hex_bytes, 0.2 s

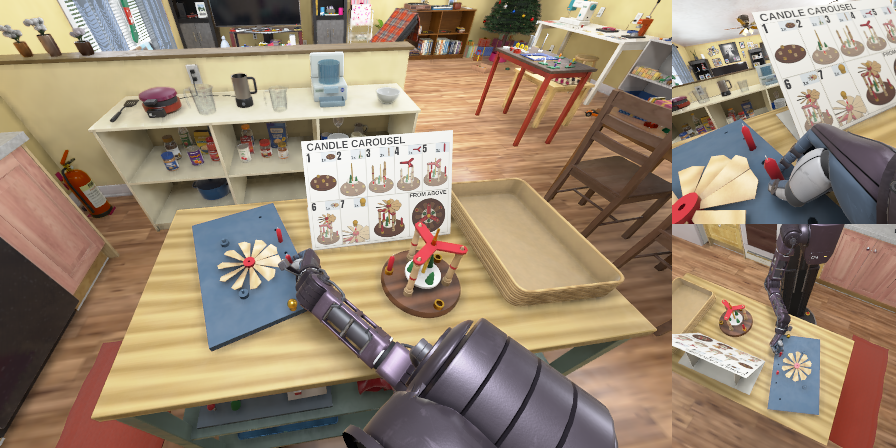R -121 596 469, -69 60 41, 51 0 86, 4, tips 12 25 104, 13 47 106, 5 37 57, -8 33 52, -17 33 47. Base. Head -43 44. Camera 640, 0 70 72, 100 0 0

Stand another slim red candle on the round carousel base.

81E7FD7EE800800800FFF8078127FC8087F47F68008007EA8017FF7F2800800800800800800800800
